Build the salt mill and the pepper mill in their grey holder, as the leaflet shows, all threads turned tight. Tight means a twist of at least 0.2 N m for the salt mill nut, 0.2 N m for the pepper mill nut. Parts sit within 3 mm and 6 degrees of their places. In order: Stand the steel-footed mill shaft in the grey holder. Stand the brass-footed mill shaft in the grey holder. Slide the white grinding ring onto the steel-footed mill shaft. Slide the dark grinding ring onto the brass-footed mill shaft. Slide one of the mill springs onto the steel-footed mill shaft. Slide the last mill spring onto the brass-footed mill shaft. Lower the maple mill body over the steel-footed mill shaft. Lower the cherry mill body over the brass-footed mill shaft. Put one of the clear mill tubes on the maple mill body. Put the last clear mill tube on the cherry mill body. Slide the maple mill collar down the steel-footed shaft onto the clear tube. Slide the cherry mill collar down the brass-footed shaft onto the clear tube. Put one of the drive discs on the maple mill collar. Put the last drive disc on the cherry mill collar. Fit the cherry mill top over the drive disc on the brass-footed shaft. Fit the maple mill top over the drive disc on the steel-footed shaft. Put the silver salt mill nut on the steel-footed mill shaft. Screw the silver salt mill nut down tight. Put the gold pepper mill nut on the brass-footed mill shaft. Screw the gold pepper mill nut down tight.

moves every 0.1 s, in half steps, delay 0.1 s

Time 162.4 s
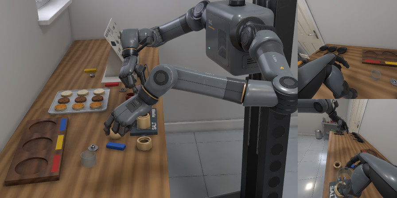C524 R481650599538591482448505415032t517512624i526576625m506544563r487542557e502626713 L470641512475589538577495564044t517495623i527412625m506456575r487460567e591616504

R500564500
R500540500
R502520500
hold
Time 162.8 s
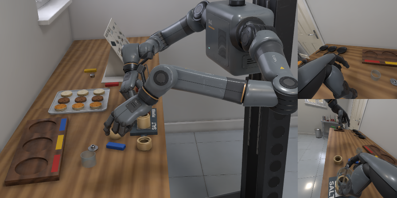C524 R481662599538591482448505415032t517512624i526576625m506544563r487542557e504630714 L470641512475589538577495564044t517495623i527412625m506456575r487460567e591615504

hold
hold
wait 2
R500504500502500500500
R500510498
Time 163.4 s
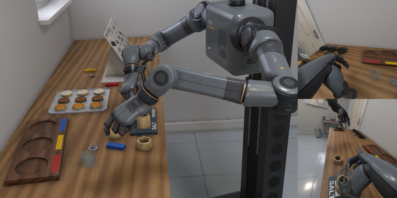C524 R481662599538591482448505415032t517512624i526576625m506544563r487542557e504630713 L470641512475589538577495564044t517495623i527412625m506456575r487460567e591616504

R500512498502500500500
R500510500
R500508502
R500510502
